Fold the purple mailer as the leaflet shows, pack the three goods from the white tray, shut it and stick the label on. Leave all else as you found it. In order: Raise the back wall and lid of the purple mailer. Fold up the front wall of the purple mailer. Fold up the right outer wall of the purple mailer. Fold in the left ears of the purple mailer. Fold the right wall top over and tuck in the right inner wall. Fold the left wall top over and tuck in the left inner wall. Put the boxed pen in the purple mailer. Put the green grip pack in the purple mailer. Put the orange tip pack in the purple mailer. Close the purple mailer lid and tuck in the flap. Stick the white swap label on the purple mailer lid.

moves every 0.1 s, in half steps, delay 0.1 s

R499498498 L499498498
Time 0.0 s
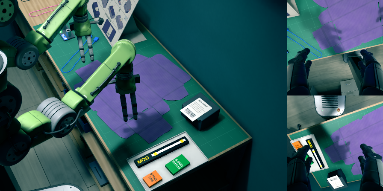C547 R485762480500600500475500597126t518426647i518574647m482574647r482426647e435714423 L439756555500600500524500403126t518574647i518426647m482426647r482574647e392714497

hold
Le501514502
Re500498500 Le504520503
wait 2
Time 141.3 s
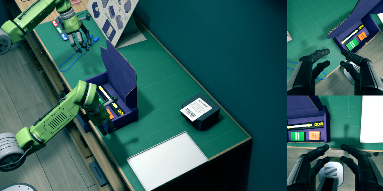C547 R466777469522594526554511416028t519478647i518522646m482522647r482478646e391749415 L439760563535591477473486405028t519522646i518478646m482478647r482522647e363719527

R518522556506502471500e492518506 L555474498518568482500e552476528
R518520551505502473500 L550478498517560485500
R514518542505502478500 L541482498514550488500
R511514535505502482500 L531482500513540489500
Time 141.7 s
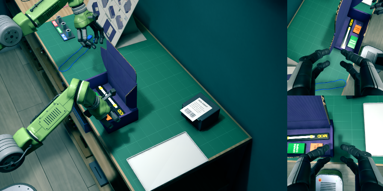C547 R470782481540587528554503416028t519478647i518522646m482522647r482478646e388753417 L450756563532590472432502427028t519522646i518478646m482478647r482522647e373713532

R506508522503502487500 L519488497507526492500
hold
hold
hold
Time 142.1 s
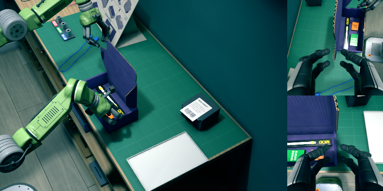C547 R472783485546584529553500415028t519478647i518522646m482522647r482478646e388754418 L454754563531590470421507439028t519522646i518478646m482478647r482522647e375711533

hold
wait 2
R498500496 L496498497
hold
hold
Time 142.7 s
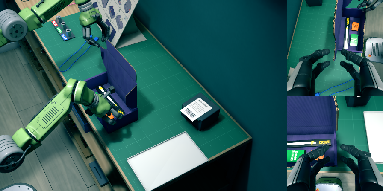C547 R472783484546584529553500415028t519478647i518522646m482522647r482478646e387754417 L454754563532590471422507438028t519522646i518478646m482478647r482522647e375711533

L496498497
hold
R502506499
R505524502
R511542504t500505500i500497500m500496500r500503500 L501506493502498499500
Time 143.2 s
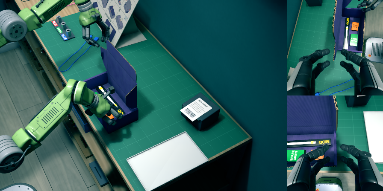C547 R472784484546584529553500415028t519478647i518522646m482522647r482478646e388755417 L454754563532590471422507438028t519522646i518478646m482478647r482522647e375711533

R512544505t500506500i500496500m500495500r500505500 L508532480502492499500
R509536505t500506500i500496500m500495500 L514554471502480499500
Rt500506500i500496500m500495500r500505500e507518505 L514556469499462498500e495534480
R502504499t500506500i500496500m500495500r500505500 L511542472499450498500
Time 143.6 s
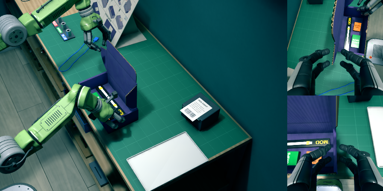C547 R474793486546584529553500415018t519484647i518518646m482517647r482483646e388757418 L456762560535590474428508431028t519522646i518478646m482478647r482522647e373718528

Rt500506500i500496500m500495500r500505500 L504522480497444504500
Ri500496500m500495500r500505500 L501506488495450507500
Rt500500499i500496500m500495500r500505500 L502496495494470505500
Ri500496500m500499499r500505500 L498500496497484504500
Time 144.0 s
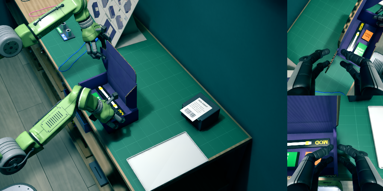C547 R474793486546584529553500415008t519489647i518513646m482513647r482488647e389758418 L458766557539591485457504410028t519522646i518478646m482478647r482522647e371722522

Ri500495500r500500499 L493500495496474506500
Rt500511496i500487495m500484493r500514494 L491498491495458507500
Rt500524488i500470482m500466481r500531481 L488496486491448509500
Rt500533479i500458468m500455467r500544467 L489496483491444509500m500501499
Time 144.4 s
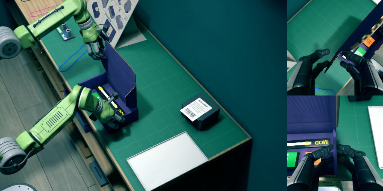C547 R475793486546584529553500415006t519489646i518511647m482511646r482489646e389758418 L457766556538592489473500404028t518522646i518478646m482477647r482522647e370722520

Rt500533478i500457466m500454465r500543466 L490498480487444506500
R497498499 L494498478487444502500m500503499
Rt499531479r500542467 L494498478486444498500m500504499
L496498478484444495500m500505499
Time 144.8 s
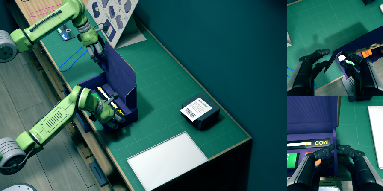C547 R475793486546584529554500416002t519492645i518510646m482511646r482492646e389758418 L455766553537593498516491402028t518522646i518478646m482475647r482522647e366723514

L497498477483448488500m500506499
L501498475485450483500t501500501m500506499
L502500472488454479500m500506499
L501500479494470483500
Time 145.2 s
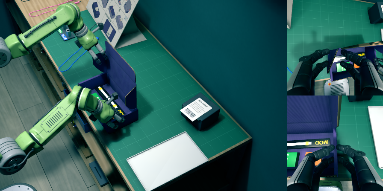C547 R474793486546584529553500415002t519492645i518510646m482510646r482492646e389758418 L455765549546589503549478416027t518521647i518478646m482477647r482522647e360727509

L497500504505516502500m500505499
Rt500521488i500469481m500467480r500530481 L495500527514556520500t500502500
Rt500505498i500492497m500491497r500508497 L496496538521576525500m500504499
Rt500499500i500501500m500501500r500499500 L495486531520566519500t499500500
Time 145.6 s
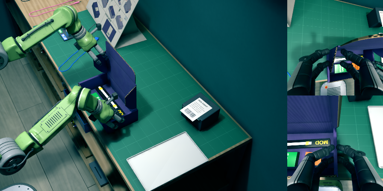C547 R474793485546584529553500415002t519492645i518510646m482510646r482492646e389758418 L455766549545590501541481411028t519522647i518478646m482479647r482522647e362726511

Rt500499500i500501500m500501500 L493462512514534511500m500502499
Rt500499499i500501499m500501499r500499499 L492438493508500503500m500499500
Rt500498499i500501499m500501499r500499499 L494424483505480502500m500497501
R495488494t500493500i500506500m500506500r500492500 L499422480504474503500m500497501
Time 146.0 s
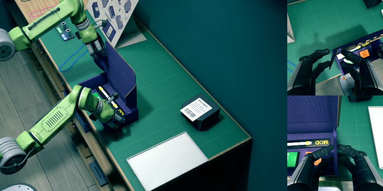C547 R474793486546584529553500415008t519489645i518513646m482514646r482489646e389758418 L454757553536593501518494402028t518522647i518478646m482480646r482522647e366717513

R486452489t500489501i500510500m500509500r500488500 L505424479503472505500
R480418492i500507501r500490501 L514428478503472505500
R487398506497500504500m500504500r500495500 L522432471503474505500
R497392521495500509500r500499500 L532440464504474503500
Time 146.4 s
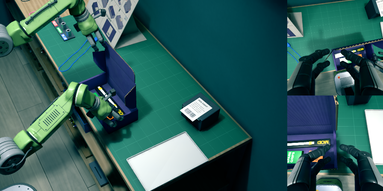C547 R472785484546584529553500415026t519479646i518521646m482521646r482479646e388756418 L455744549533594508535496406028t518522647i518478646m482478647r482522647e369710511

R507388532493502512500 L545458460504474503500
R511390537491502513500 L548476461504476503500
R519392542489500514500 L531488476504486503500
R522398545492498515500e568406569
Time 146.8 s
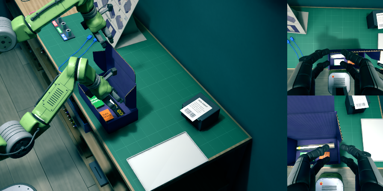C547 R474761491540589524553500415028t519478646i518522647m482522646r482478646e401739431 L464735541528595517552500415028t518522647i518478646m482478647r482522647e378700506

R525404550493500512500
R527418551493500512500 L494498501499500498500
R531432549494500510500
R533444544496500506500
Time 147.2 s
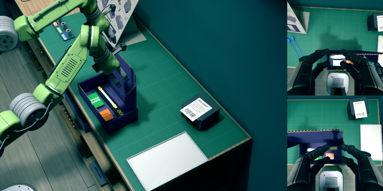C547 R479743501530593519553500415028t519478646i518522647m482522646r482478646e412719443 L465735541528595517553500415028t518522647i518478646m482478647r482522647e378700506

R529458537497500504500
R522470527499500503500 L498498496
R510484515
hold
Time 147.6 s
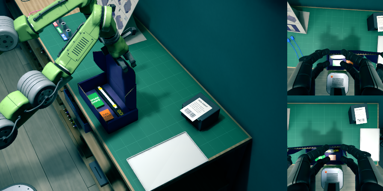C547 R485736508527595516553500415028t519478646i518522647m482522646r482478646e417709449 L465735541528595517553500415028t518522647i518478646m482478647r482522647e378700506

hold
hold
R493500495502498499500 L491500495502498499500
R492504493503496496500e499504498 L488504493501496497500e494520496
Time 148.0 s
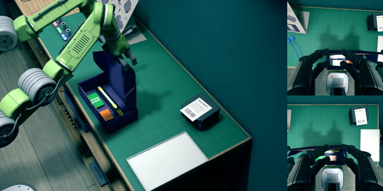C547 R485735509527595517553500415028t519478646i518522647m482522646r482478646e418708449 L465735541528595517553500415028t518522647i518478646m482478647r482522647e378700506

R496522497504498494500 L493520495502498495500
R504538503505500491500 L503538501505500493500
R507546505507500488500 L507546505509500487500
R506540504513500480500 L506540504513500480500
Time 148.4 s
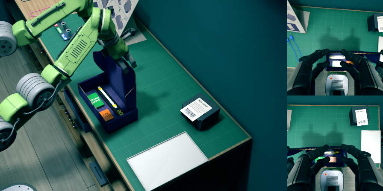C547 R485740509531593520554500416028t519478646i518522647m482522646r482478646e415716447 L464740541531593520554500416028t518522647i518478646m482478647r482522647e375709505

R500528500522500467500 L500526500522500467500
R493514495531500454500 L493514495531500454500
R483508488535500445500 L483510488535500445500
R480508486538500441500 L478510486538500441500t501500499
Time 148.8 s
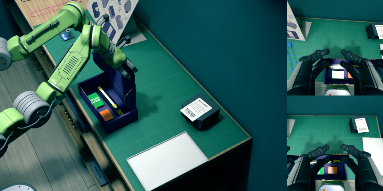C547 R486745510549581532554500416028t519478646i518522647m482522646r482478646e408731441 L466745542549581532554500416028t518522647i518478646m482478647r482522647e365722500

R476514483537500439500 L474514484540500440500
R473520482537500439500r500500501 L471522483540500440500
R472524480538500441500 L471524483539500443500
R474526479536500442500 L471528483537498444500t499500500
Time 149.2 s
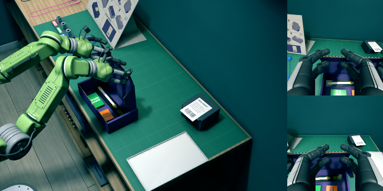C547 R481746507577540550554500416028t519478646i518522647m482522646r482479646e386758421 L460746539577539550554499416028t519522646i518478646m482478647r482522647e338748490

R478526482532502448500t499501501r500499501 L477528485535500449500
R480526487528502453500 L482528486532500455500i500499500
R482528491524500459500 L482528486526500463500t499499500r500501500
R477534489516498474500t499503499 L480536483517502476500
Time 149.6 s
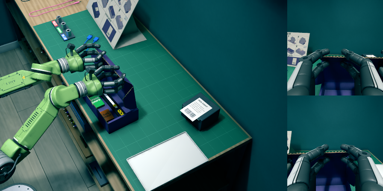C547 R477749503585504553553500415029t519476648i518522647m482522646r482479647e378766412 L456748536584504555555500416029t519523647i518478646m482478647r482522647e329759488

R473542486507498488500r500499500 L475542481510502488500t499499500
R478544486501500497500t499501499 L477544485503500496500t499500500
R485542487498500501500 L483542488498500501500t499500500
R492538493497500504500 L491538495497500504500i500501500
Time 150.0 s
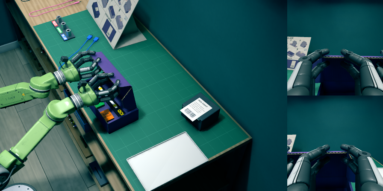C547 R472756501584490554554500416026t518479646i518522647m482522646r482478647e373772406 L451756533584490554554500416028t518521646i518477647m482478647r482522647e323768486

R498534496496502506500 L497534499498498505500
R502524499494502510500 L498526501495498509500t500501500
R502520499491500513500t500499500 L500520500492500515500
R503516501488500517500i500501499e504496504 L503518501487500520500
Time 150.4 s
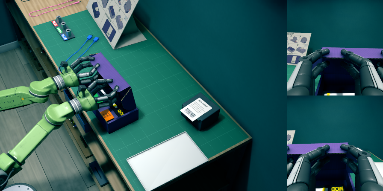C547 R472762500584496554554500416027t518479646i518521647m482522646r482478647e372772405 L450762532584496554554500416028t518522646i518478647m482478647r482522647e322768486

R506516504486500520500 L506516504486500520500
R511514508486500522500i500501500 L510516506486500522500
R511510508487500520500 L510512506487500520500
R501492502493500512500 L502494499491500513500
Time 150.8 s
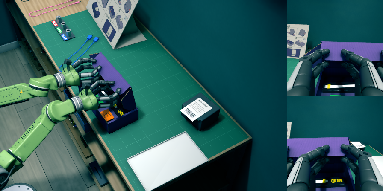C547 R473766501584511554554500416028t518478646i518522646m482522646r482478647e374771407 L452765533584511554554500416028t518522646i518478646m482478647r482522647e324764486

R488472495t500499501 L490472494t500500501
R485456492 L488456493
R490448494498500501500 L491450495
R496448497497500504500 L496448497499500503500
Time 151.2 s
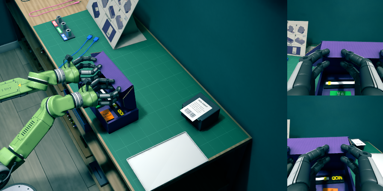C547 R472761500583517553554500416029t518477647i518522647m482522646r482478647e374769408 L451760533583518553554500416028t518522647i518478646m482478647r482522647e324760486

R496452496496500506500t500498500i500503500m500503500r500497500 L495452498496500506500t500503500i500497500m500497500r500502500
R486462480 L477462494t500503499r500503500
R480468469501502502500 L466466494498498501500r500502500
R497456477506510499500t500493499i500506500m500507500r500493499 L482452504493492495500t500506500i500493500m500494500r500506500
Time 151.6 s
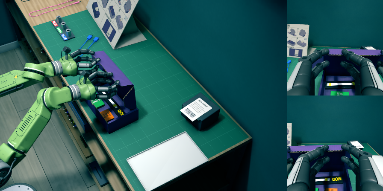C547 R470753498582521553554500416033t518476647i518525647m482524646r482475647e374767408 L448753532582521553554500416033t518525647i518476647m482476647r482524647e322757486

R520442490513516500500t500488499i500511500m500512500r500488499 L510436520482488491500t500511500i500488500m500489500r500511500
R540454496517512512500t500488500i500512500m500513500r500488500 L523444533473488491500t500512500i500487500m500487500r500513500
R549478491520500526500 L521462543466496494500
R547492488516482541500m500504500 L515480544457508499500
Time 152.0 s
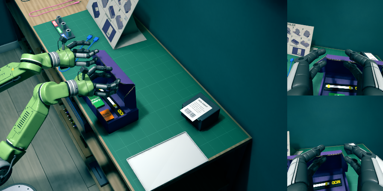C547 R473744496585519548548508412053t518465646i518534647m482534647r482465646e377766412 L449743535580523556559488420053t518535647i518466647m482466647r482534647e328755487

R542498486515468553500 L510488544450520502500
R538500486511460559500 L509496540447530506500
R537504489508456561500 L511506539445542511500
R537508493505454560500 L511514537444548517500
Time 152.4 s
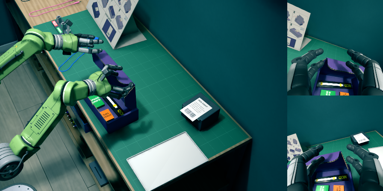C547 R483744494561542567556538426060t518462647i518538647m482538646r482462647e393757416 L452741545585542531548460422061t518538647i518461647m482461647r482538647e338746496

R538512497504456558500 L510518538444550518500
R538514497501458557500 L506522535449548518500
R533516495501464551500 L500526536456544519500
R529516495500470545500 L495524531462536519500
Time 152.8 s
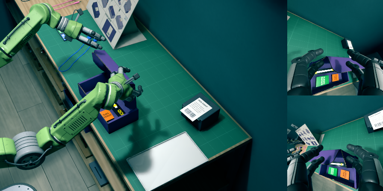C547 R489747494523555580556560443060t518462647i518538647m482538646r482462647e410747417 L455745550583555490531439427061t518538647i518461647m482461647r482539647e347737510

R522516496500476536500 L493520526470528515500
R516508497499482525500 L491516518478520511500
R505504497500490513500 L493508508489510505500
R499500498
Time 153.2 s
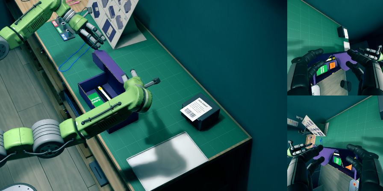C547 R494751493492557582547574452060t518462647i518538647m482538646r482462647e428733419 L454751556571557459523426437061t518538647i518461647m482461647r482539647e356726526

hold
Le512540510
hold
hold
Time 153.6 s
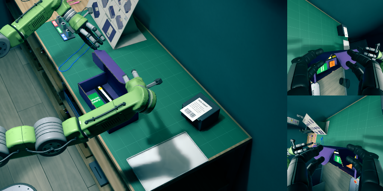C547 R494751493491557582547575453060t518462647i518538647m482538646r482462647e428733419 L453750556571557459523426437061t518538647i518461647m482461647r482539647e356726526

hold
Le512540510
R496498500 Le512540510
Le512540510
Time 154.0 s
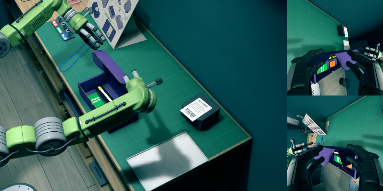C547 R494751493491557582547575453060t518462647i518538647m482538646r482462647e428733419 L454751556571557459524426437061t518538647i518461647m482461647r482539647e356726526

R497498499
hold
R496508500501500497500 L497508495
R490520503502500495500 L497520490503498496500
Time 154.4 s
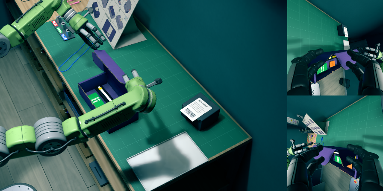C547 R494751493491557582547574453060t518462647i518538647m482538646r482462647e428733419 L453751556571557459524426437061t518538647i518461647m482461647r482539647e356726526

R490532503 L497530490
R494534501 L497534495
R497534499 L496536497
R497534499t500502500i500498500m500498500 L498536496t500498500i500502500m500502500
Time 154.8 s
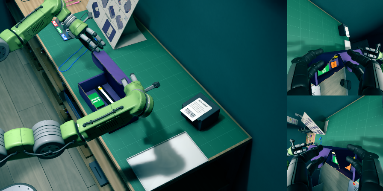C547 R493757494492557582549574454060t518462647i518538647m482538646r482461647e426736419 L453757554572557460523426437061t518538647i518461647m482461647r482540647e355730524

R496524502497498499500t500504499i500494499m500494499r500506499 L500524496503502501500t500496499i500506499m500506499r500493499
R493510504494498496500t500507499i500491499m500491499r500511499 L503508492506502504500t500494499i500509499m500510499r500489499
R488498508488494495500t500506499i500491499m500491499r500511499 L503498487510504511500t500494499i500509499m500509499r500489499
R483494511481492494500t500506499i500492499m500492499r500511499 L504492480512508516500t500494500i500507499m500508499r500489499
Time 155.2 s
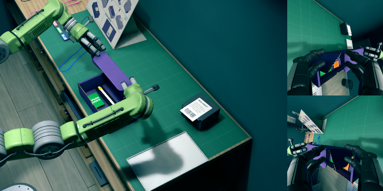C547 R492761495492560580551571452046t518468646i518530646m482530646r482466646e425737420 L453761553570560461524429434047t518532646i518469646m482468646r482535646e355731523

R478490513477492494500t500506499i500493499m500493499r500510499 L502490472514510520500t500495500i500506499m500508499r500490499
R470492512474492497500t500500501i500501501m500501501r500498501 L499492467514508520500t500495500i500506500m500508499r500492500
R467496510478494495500t500499501i500501501m500501501r500500501 L496496464512506519500t500495500i500505500m500508499r500494500
R464500509482496495500i500504501m500503501r500499501 L493500463512504514500
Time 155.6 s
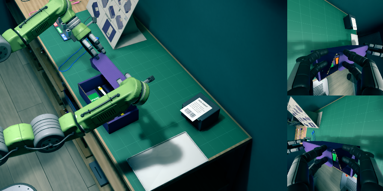C547 R487760497489571569555562445039t518471646i518526646m482527646r482471646e425734423 L453760549560571463528438427035t518527646i518476645m482472646r482527645e358728522

R473502504489498496500i500502501m500502501 L494504470509502509500
R485500501
Rt500501500i500496500m500496500r500502500 Lt500502500i500498500m500503499r500501500
Rt500505499i500490498m500490498r500508498 Lt500503501i500496501m500502500r500503501
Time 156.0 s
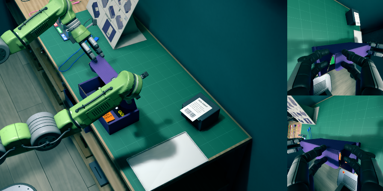C547 R483760497491576565558557441044t518471646i518531647m482531647r482471646e422734425 L452759544556576466530443423030t518524645i518478645m482473646r482524645e358727518

Lt500503501m500501500r500503501
R496502500497496499500t500504499i500490498r500508498 L503506487501502502500
R489506496496492496500r500507499 L502508477504506504500r500501501
R486508494493490495500 L499510471507508505500m500499500r500502501
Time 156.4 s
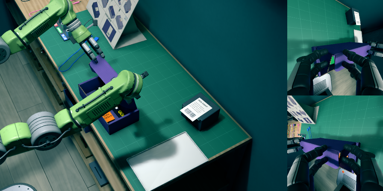C547 R483760497491577563560555442040t518474645i518529646m482524646r482473646e422734426 L452760543554577466529445422037t518527646i518474646m482472646r482527646e359727517

R482510491493490495500 L493510472509508505500t500496499i500505499m500506499r500495499
R486510494495492498500 L494510478506506504500t500495499i500510498m500511498r500492498
R495508498497496499500 L500508487t500495499i500511498m500511498
R500506500
